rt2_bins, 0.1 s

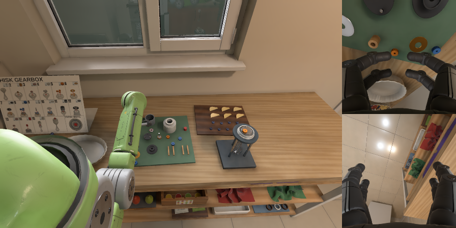R 474 -425 185, 0 0 -100, 64 77 0, 126, tips 18 -74 147, 18 74 147, -18 74 147, -18 -74 147. L 400 420 51, -20 16 -97, -65 -76 1, 26, tips 19 21 130, 18 -21 131, -18 -21 130, -18 21 130. Base. Head 28 46. Camera 105 38 709, 61 33 -72, 47 -88 0

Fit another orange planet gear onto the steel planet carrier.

0 128 128 128 128 128 128 0 128 128 128 128 128 128 128 128 128 128 128 128 125 132 124 128 128 128 202 128 128 128 128 128 128 128 128 128 128 128 128 128 128 128 128 128
